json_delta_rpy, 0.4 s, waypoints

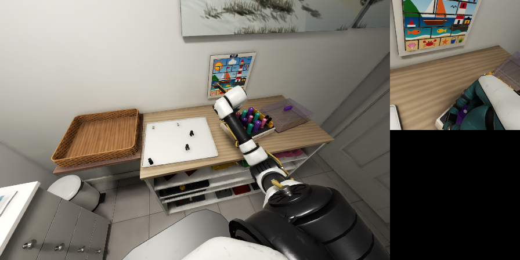R 518 -482 153, 32 13 -94, 37 -93 0, 2, tips 15 34 124, 16 58 125, 7 45 63, -10 42 56, -22 42 51. Base. Head -29 46. Camera 68 -44 640, 60 -33 -73, -48 -88 0

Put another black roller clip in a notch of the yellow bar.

{"arm": {"position": {"x": -37.7, "y": -147.6, "z": 21.0}, "rotation": {"roll": -0.1, "pitch": -0.1, "yaw": -16.6}, "grip": 0.00, "thumb": {"thumb_x": 0.9, "thumb_y": 10.7, "thumb_z": -3.7}, "index": {"index_x": 1.6, "index_y": -10.5, "index_z": -4.0}, "middle": {"middle_x": 0.0, "middle_y": 0.0, "middle_z": -0.1}, "ring": {"ring_x": -0.5, "ring_y": -0.5, "ring_z": 0.6}, "little": {"little_x": 0.5, "little_y": -0.4, "little_z": 0.2}}}
